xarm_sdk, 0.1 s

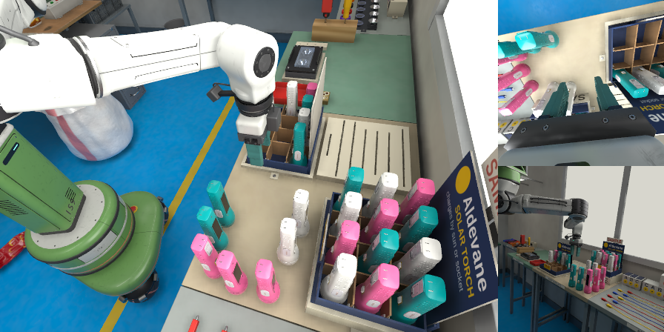R 787 -218 186, 0 0 -100, 35 94 0, 51. Base. Camera 786 -618 630, -5 63 -78, 99 -6 -11
arm.set_servo_cartesian([787.0, -218.1, 185.6, -179.9, 0.3, 159.7])
arm.set_gripper_position(458)
base.move(0.0, 0.0, 0.0)

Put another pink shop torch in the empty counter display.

arm.set_servo_cartesian([766.7, -267.5, 181.5, -179.8, 0.3, 159.6])
